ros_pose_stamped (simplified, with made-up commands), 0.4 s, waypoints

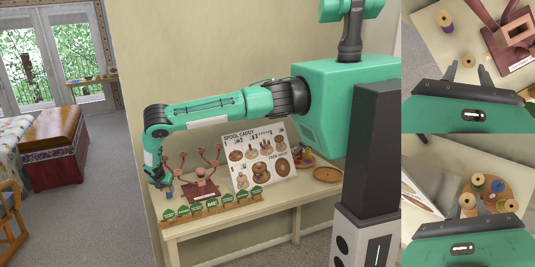R 526 -103 99, 46 36 -81, 63 -78 1, 33. L 450 648 62, 38 -23 -90, -51 -86 0, 51. Base. Camera -795 675 849, 91 -16 -38, -21 -97 -9
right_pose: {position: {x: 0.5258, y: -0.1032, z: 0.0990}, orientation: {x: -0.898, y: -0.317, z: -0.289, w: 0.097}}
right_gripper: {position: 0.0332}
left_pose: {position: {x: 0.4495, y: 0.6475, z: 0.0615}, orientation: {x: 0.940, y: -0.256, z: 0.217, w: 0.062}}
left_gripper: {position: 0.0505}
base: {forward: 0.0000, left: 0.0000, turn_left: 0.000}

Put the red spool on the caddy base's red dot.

right_pose: {position: {x: 0.5236, y: -0.1017, z: 0.0844}, orientation: {x: -0.898, y: -0.317, z: -0.289, w: 0.097}}
right_gripper: {position: 0.0234}
left_pose: {position: {x: 0.4616, y: 0.6398, z: 0.0343}, orientation: {x: 0.939, y: -0.260, z: 0.217, w: 0.059}}
base: {forward: 0.0000, left: -0.0001, turn_left: 0.000}
